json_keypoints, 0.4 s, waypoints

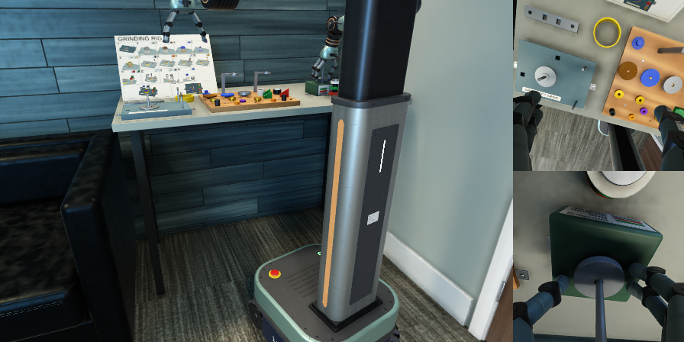R 485 -385 924, 29 0 -96, 0 100 0, 67, tips 0 -42 145, 12 43 146, -12 40 147. L 563 239 1105, 0 0 -100, 0 -100 0, 126, tips 0 75 145, 12 -74 147, -12 -74 147. Base. Camera -677 709 1124, 78 -49 -39, -53 -85 -1
{"right": {"points": [450.4, -384.8, 1039.3, 485.2, -428.1, 924.3, 485.1, -341.0, 924.5], "thumb": [0.0, -42.4, 145.1], "index": [11.5, 43.1, 146.3], "middle": [-11.5, 40.3, 146.5]}, "left": {"points": [562.5, 239.1, 1225.1, 562.6, 166.3, 1105.0, 562.6, 312.4, 1105.3], "thumb": [0.0, 75.2, 145.4], "index": [11.5, -74.1, 146.5], "middle": [-11.5, -74.1, 146.5]}, "base": [0.0, 0.0, 0.000]}

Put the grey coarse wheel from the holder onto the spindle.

{"right": {"points": [450.1, -384.4, 1049.5, 485.0, -426.8, 934.6, 484.8, -341.6, 934.7], "thumb": [0.0, -40.5, 145.1], "index": [11.5, 40.1, 146.3], "middle": [-11.5, 39.1, 146.5]}, "left": {"points": [562.4, 239.1, 1225.1, 562.6, 166.2, 1105.0, 562.6, 312.3, 1105.2]}}
